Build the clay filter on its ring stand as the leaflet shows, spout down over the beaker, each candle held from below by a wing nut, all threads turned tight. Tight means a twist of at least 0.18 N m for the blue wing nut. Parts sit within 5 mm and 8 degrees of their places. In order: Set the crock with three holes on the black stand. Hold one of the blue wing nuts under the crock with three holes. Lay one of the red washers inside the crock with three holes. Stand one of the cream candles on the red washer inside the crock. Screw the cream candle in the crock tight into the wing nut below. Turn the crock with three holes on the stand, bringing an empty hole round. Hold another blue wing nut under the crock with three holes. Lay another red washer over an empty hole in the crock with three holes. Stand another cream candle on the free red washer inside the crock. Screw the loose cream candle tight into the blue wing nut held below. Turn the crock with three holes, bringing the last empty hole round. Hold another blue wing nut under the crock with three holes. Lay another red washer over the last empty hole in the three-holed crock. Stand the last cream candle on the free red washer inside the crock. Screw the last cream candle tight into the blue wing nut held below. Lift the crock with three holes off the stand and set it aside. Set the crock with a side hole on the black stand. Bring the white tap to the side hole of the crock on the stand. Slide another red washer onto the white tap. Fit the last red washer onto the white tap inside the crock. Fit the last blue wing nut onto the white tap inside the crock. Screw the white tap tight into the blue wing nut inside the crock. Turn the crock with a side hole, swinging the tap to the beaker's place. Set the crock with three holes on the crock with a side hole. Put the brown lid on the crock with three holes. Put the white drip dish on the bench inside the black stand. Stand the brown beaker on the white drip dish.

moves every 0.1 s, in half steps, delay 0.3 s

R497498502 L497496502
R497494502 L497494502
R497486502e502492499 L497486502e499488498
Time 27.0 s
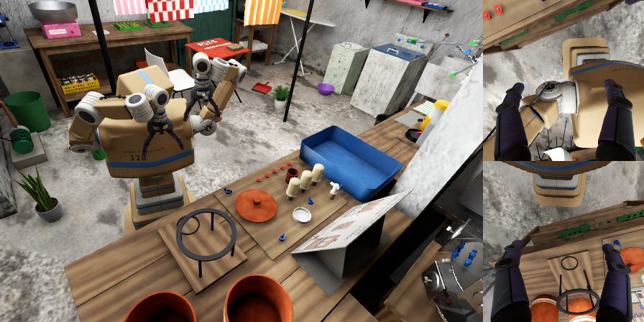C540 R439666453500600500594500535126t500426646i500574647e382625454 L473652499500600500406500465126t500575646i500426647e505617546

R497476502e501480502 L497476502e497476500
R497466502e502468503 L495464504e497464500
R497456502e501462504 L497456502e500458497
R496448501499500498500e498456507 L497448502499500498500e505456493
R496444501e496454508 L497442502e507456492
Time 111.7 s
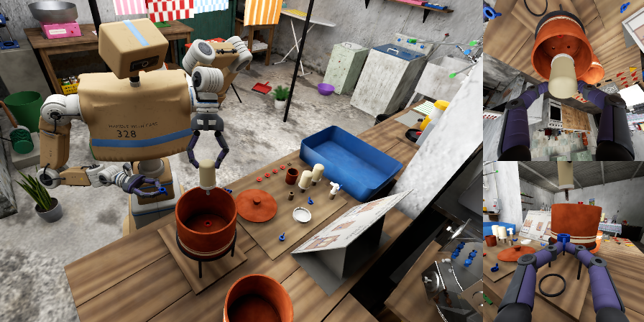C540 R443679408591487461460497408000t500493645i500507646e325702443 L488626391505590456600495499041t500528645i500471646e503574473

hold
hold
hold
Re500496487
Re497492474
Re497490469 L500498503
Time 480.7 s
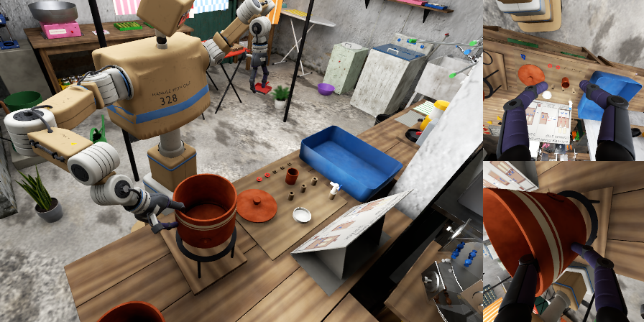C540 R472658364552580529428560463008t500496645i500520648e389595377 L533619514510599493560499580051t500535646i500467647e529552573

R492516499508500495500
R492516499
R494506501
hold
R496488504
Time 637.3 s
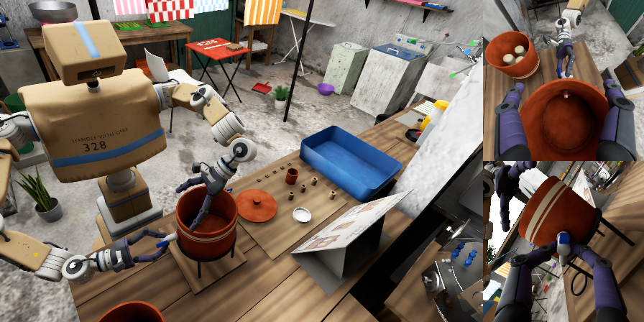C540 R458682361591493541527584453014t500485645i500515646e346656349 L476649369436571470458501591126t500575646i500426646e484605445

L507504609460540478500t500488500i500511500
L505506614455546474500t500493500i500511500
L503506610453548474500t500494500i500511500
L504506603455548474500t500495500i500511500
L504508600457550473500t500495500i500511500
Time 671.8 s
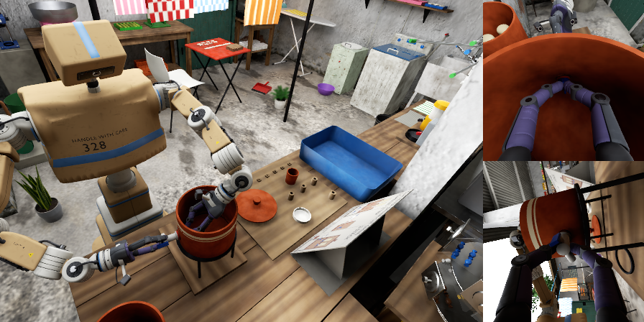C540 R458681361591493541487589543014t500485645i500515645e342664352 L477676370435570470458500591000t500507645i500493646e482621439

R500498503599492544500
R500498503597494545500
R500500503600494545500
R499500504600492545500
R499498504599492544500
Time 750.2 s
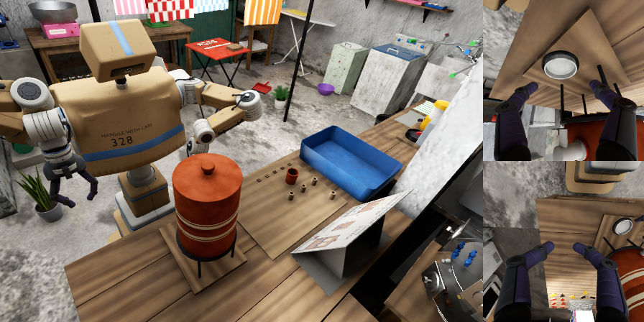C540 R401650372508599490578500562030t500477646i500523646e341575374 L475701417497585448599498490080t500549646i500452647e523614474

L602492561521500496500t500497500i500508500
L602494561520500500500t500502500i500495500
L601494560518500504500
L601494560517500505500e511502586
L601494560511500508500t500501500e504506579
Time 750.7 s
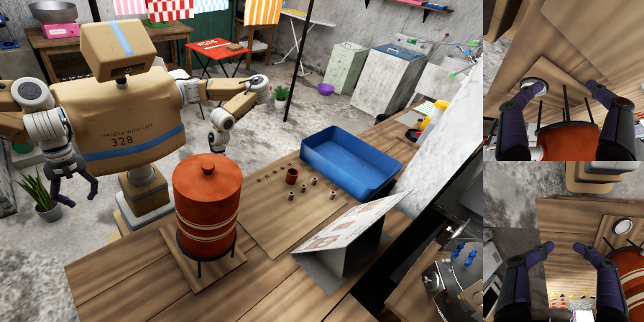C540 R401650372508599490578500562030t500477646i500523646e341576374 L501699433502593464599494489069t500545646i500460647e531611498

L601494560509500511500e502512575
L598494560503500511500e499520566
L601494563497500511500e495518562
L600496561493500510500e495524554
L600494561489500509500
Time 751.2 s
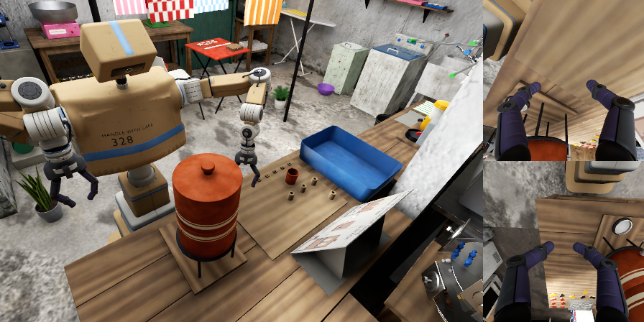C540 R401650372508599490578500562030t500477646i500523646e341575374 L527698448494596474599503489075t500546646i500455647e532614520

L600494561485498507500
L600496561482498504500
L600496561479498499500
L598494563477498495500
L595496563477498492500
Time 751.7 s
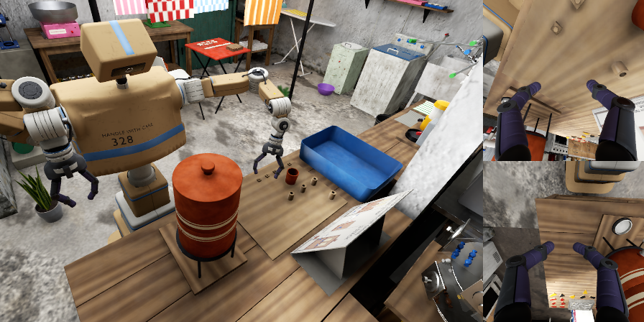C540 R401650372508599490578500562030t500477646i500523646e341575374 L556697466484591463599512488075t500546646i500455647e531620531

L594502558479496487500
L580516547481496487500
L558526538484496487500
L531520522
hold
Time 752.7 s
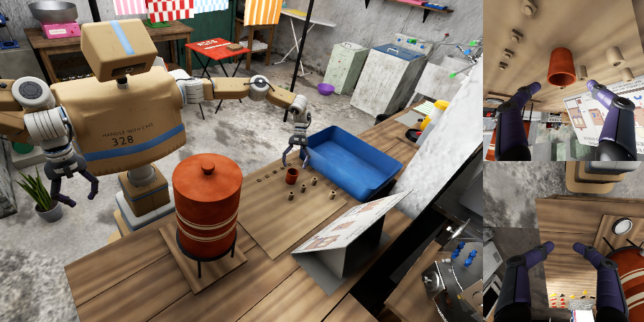C540 R401650372508599490578500562030t500477646i500523646e341576374 L586701483494581441599500489075t500546646i500455647e532627528

L494494500
L493494499
hold
hold
hold
hold
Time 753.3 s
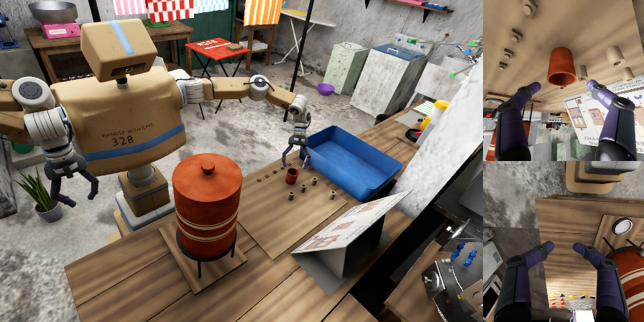C540 R401650372508599490578500562030t500477646i500523646e341576374 L585701483494581441599500489075t500546646i500455647e532627528

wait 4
L493514493
L490530485
L491536483
L496530487
L496522493
L496516496
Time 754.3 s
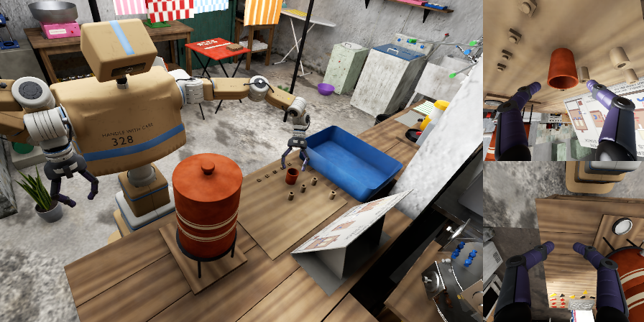C540 R401650372508599490578500562030t500477646i500523646e341576374 L585707480493581442599500489075t500546646i500455647e532629528

hold
L496498499
hold
Lt500495500i500505500
hold
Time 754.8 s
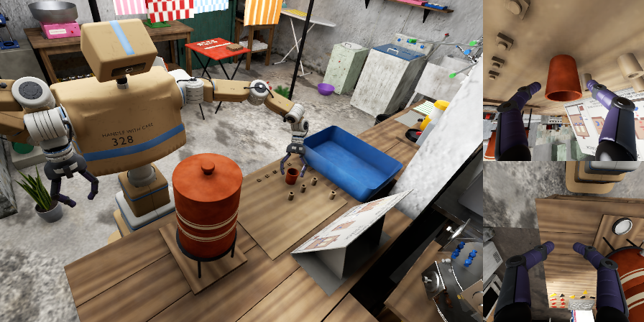C540 R401650372508599490578500562030t500477646i500523646e341576374 L584711479494581441599500489075t500546646i500455647e532632527

Lt500495500i500505500
Lt500495500i500505500
Lt500495500i500505500
Lt500495500i500505500
Lt500495500i500505500
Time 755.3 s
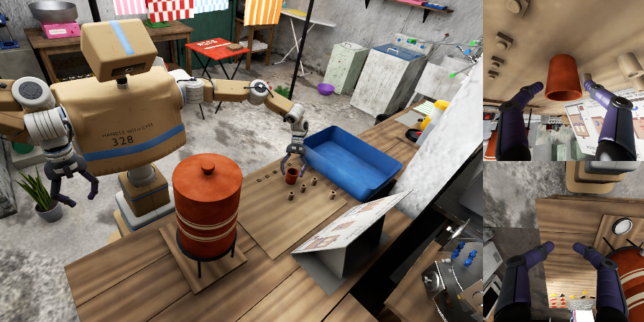C540 R401650372508599490578500562030t500477646i500523646e341576374 L584711479494581441599500489064t500541646i500460647e532632527

Lt500495500i500505500
Lt500495500i500505500
Lt500499500i500501500
Lt500495499i500508499
Lt500490497i500516496
Lt500486496i500521494
Li500520495
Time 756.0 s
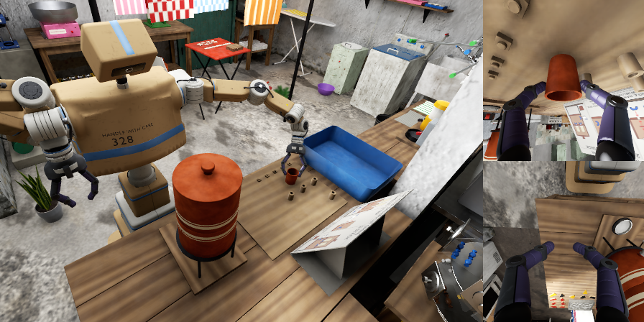C540 R401650372508599490578500562030t500477646i500523646e341576374 L584711479494581441599500489052t500534646i500466647e532632527

Lt500486497i500521495
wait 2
L497488500
L497478500
L496464501
L494454500
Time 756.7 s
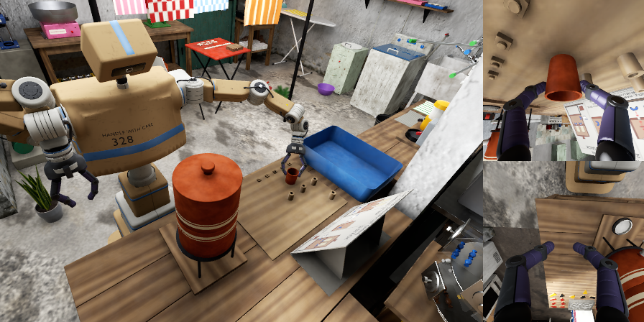C540 R401650372508599490578500562030t500477646i500523646e341576374 L584710479494581441599500489049t500533646i500467646e532632527

L487444487
L477440469500502500500
L458450440501504501500
L441466417501506501500
L431480407500506500500
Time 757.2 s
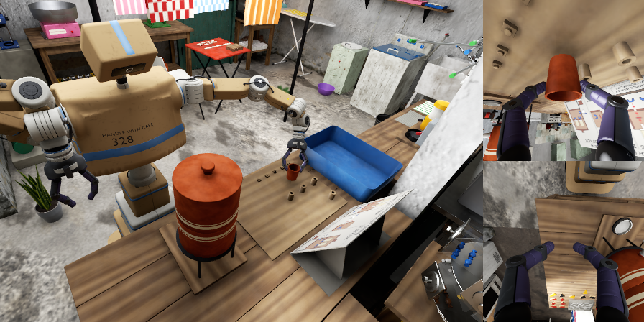C540 R401650372507599490578500562030t500477646i500523646e341576374 L583699476494581441599499489049t500533646i500467646e532626530

L427488409500506500500
L421498414499506501500
L417504416499508501500
L413508423497508500500
L410510429499508501500
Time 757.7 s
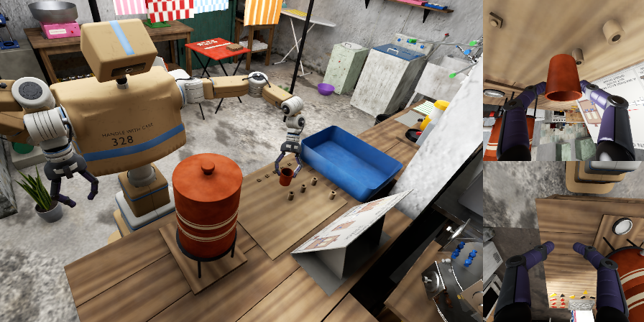C540 R401650372507599490578500562030t500477646i500523646e341575374 L568695455491582443599500485049t500533646i500467646e531625531

L405510432499506501500e508502472
L402506434499506501500e508500466
L399502443500508500500e508500463
L395498447500508500500e505496458
L391494452500508500500
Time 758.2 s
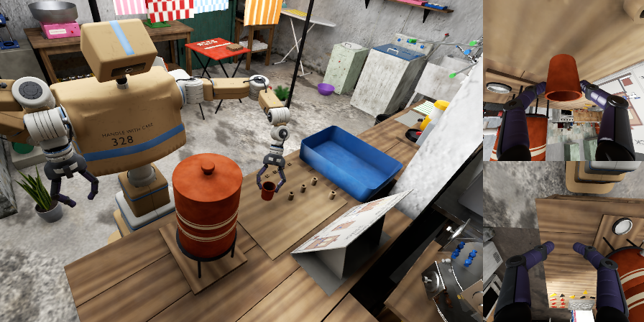C540 R401650372507599490578500562030t500477646i500523646e341576374 L545698436488581443598500479049t500533646i500467646e533626525

L389490456497508500500
L387490464499508501500
L388488471499506501500
L384492476500508500500
L385500483500508500500e498498431
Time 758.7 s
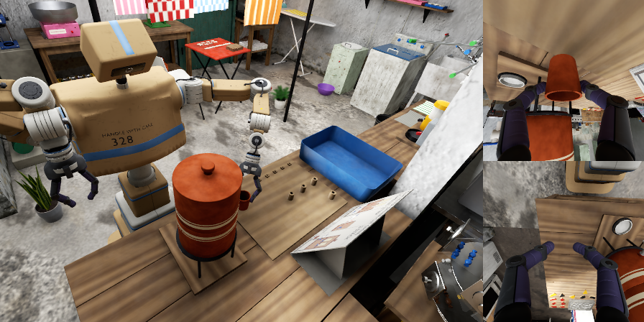C540 R401650372508599490578500562030t500477646i500523646e341575374 L517698423484581444596500472049t500533646i500467646e534625514

L383508488499508501500e492500428
L384514490499506501500
L394518477500506500500
L411518463
L442514460
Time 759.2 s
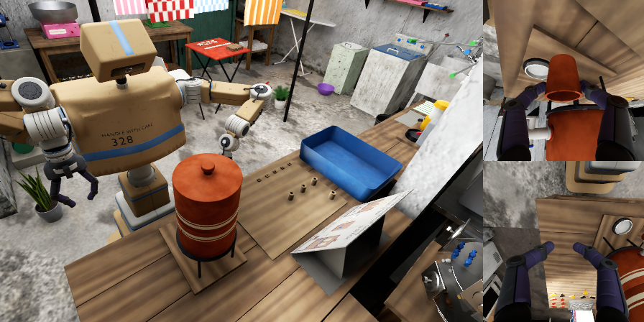C540 R401650372508599490578500562030t500477646i500523646e341575374 L484699417480581445594500466049t500533646i500467646e533626496

L469508464499502501500
L486504469
L491502477
L496500490500500500500
L499498499
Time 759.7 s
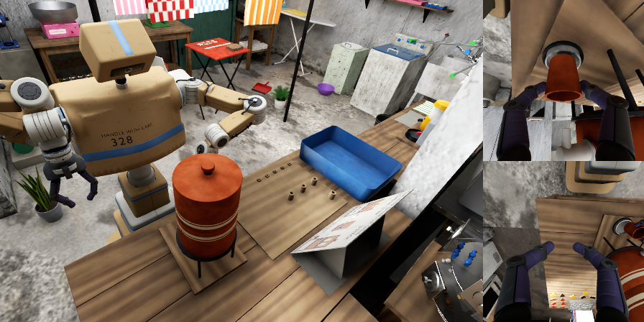C540 R401650371508599490578500562030t500477646i500523646e341575374 L470703407479581445593500464049t500533646i500467646e527629478

hold
hold
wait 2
L501498504
L503498506
hold
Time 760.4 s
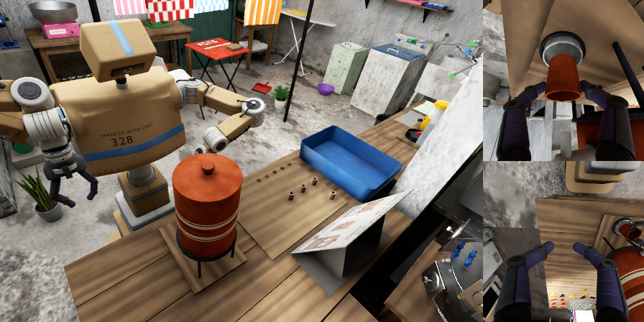C540 R401650372508599490578500562030t500477646i500523646e341575374 L470703405479581445593500464049t500533646i500467646e526629477

hold
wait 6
L499510501
L499520504497500500500
L499516504
hold
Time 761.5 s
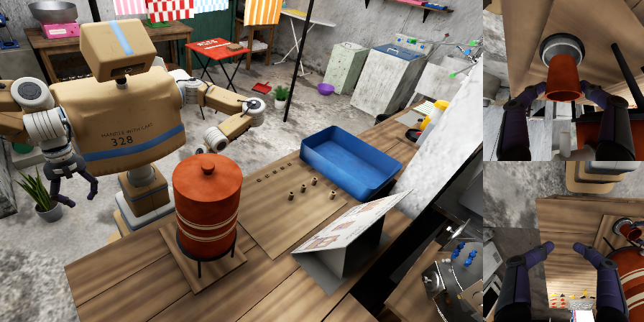C540 R401650372508599490578500562030t500477646i500523646e341575374 L470704406479581445593500464049t500533646i500467646e526630477

L499500501
L499502501
L499504501
L500504503
L500502503
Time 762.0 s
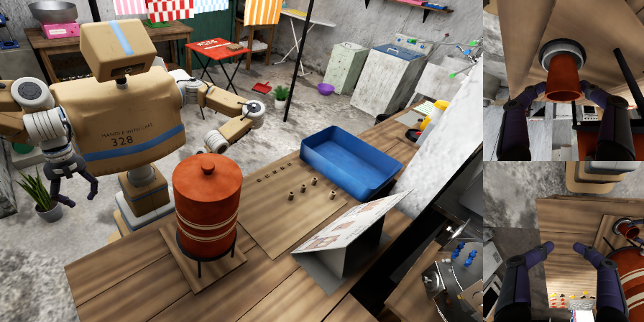C540 R401650372508599490578500562030t500477646i500523646e341575374 L470707406478580444593500464049t500533646i500467646e526633478

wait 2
L499498501t500493499i500511498
Lt500499500i500501500
Lt500502500i500498500
Lt500504500i500496500
Lt500507500i500494500
Lt500507500i500494500
Lt500504500i500496500
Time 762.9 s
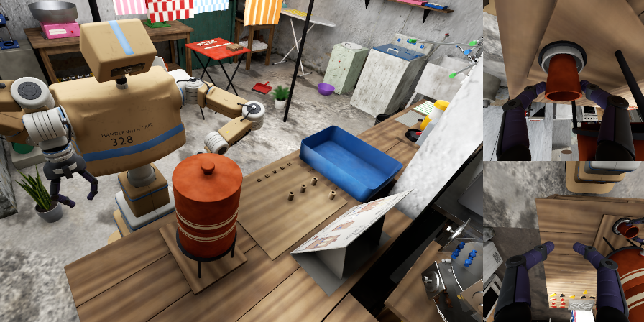C540 R401650372508599490578500562030t500477646i500523646e341575374 L470708406478580444593500464053t500535646i500465646e526634478

hold
L501484507e501484501
L507460518e507464513
L510444527
L509440528
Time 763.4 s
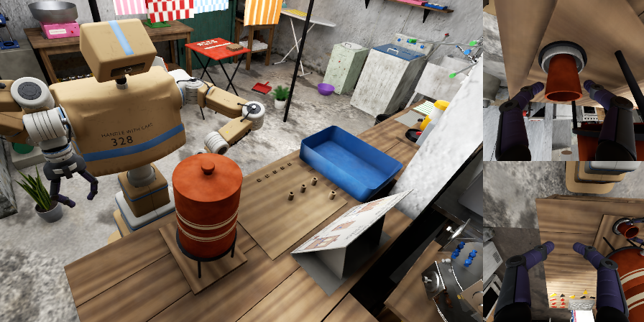C540 R401650372508599490578500562030t500477646i500523646e341575374 L470708406478580444593500464065t500541646i500460646e527633478

L506452523
hold
hold
hold
L499496501
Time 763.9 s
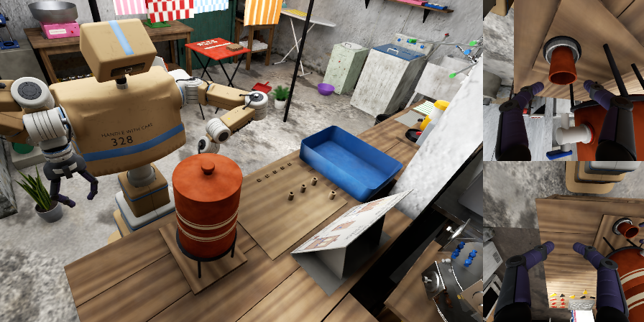C540 R401650372508599490578500562030t500477646i500523646e341575374 L472696412479580444593500464065t500541646i500460646e529624483

L500492506503500500500
L509468523507496501500
L520442542513490501500
L533422558523482500500
L540416565531472500500
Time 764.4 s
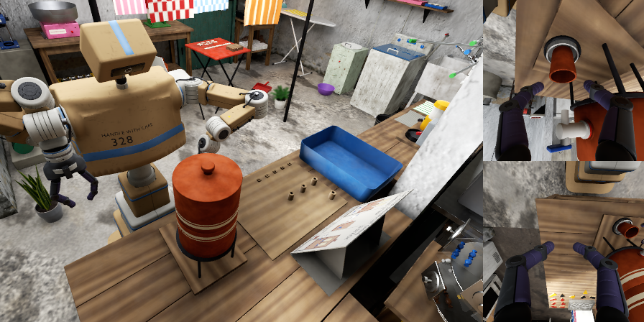C540 R401650372508599490578500562030t500477646i500523646e341575374 L473695412478581445593501464065t500541646i500460646e529621484

L546416567537462500500e479402533
L549418567538452498500
L552416567538442498500
L552416567535434498500e458412534
L550418569530430498500e447406546
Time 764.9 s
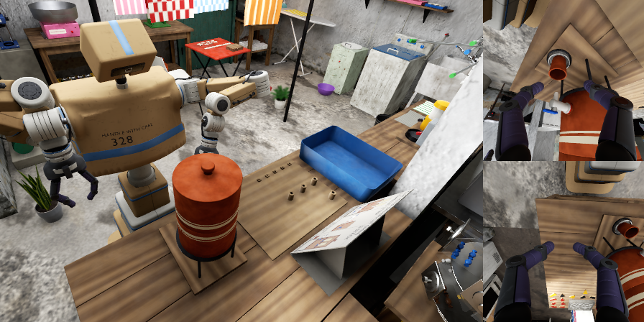C540 R401650372508599490578500562030t500477646i500523646e341575374 L484674429491593464600507493065t500541646i500460646e526599494

L549420567525430497500e445416550
L544426563520436500500e454438547
L537440551514448500500e462456539
L523464531508470500500e473472521
L507484513
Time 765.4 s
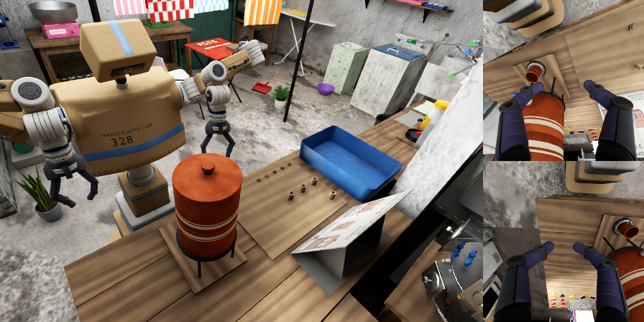C540 R401650372508599490578500562030t500477646i500523646e341575374 L497656445506599485589502546065t500541646i500460646e515579507

L500496503503498500500
L499498501
hold
hold
hold
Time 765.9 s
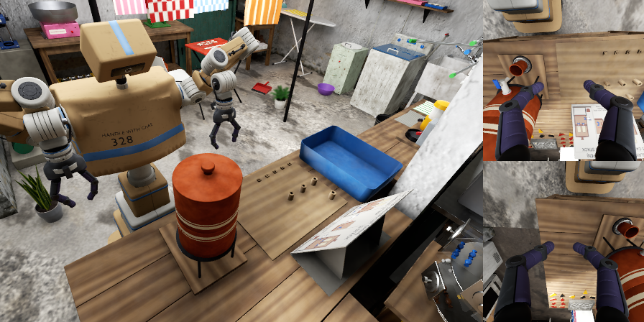C540 R401650372508599490578500562030t500477646i500523646e341576374 L501650451507599491578500562065t500541646i500460646e512575510

hold
hold
hold
hold
hold
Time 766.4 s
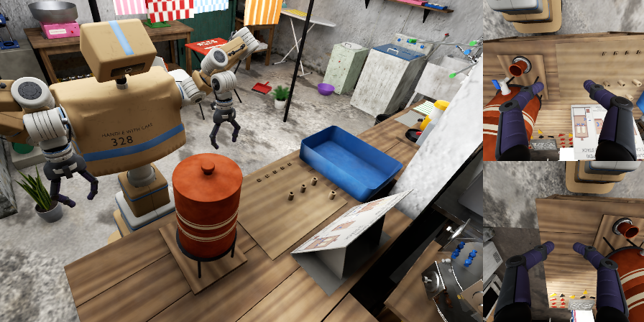C540 R401650372508599490578500562030t500477646i500523646e341575374 L501650451508599491578500562065t500541646i500460646e511575510

hold
hold
hold
hold
hold
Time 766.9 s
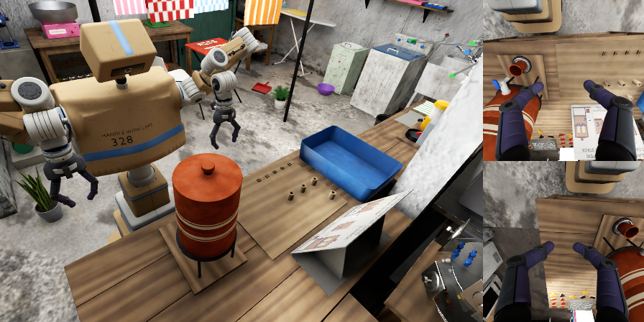C540 R401650372508599490578500562030t500477646i500523646e341575374 L501650451508599491578500562065t500541646i500460646e511575510

done
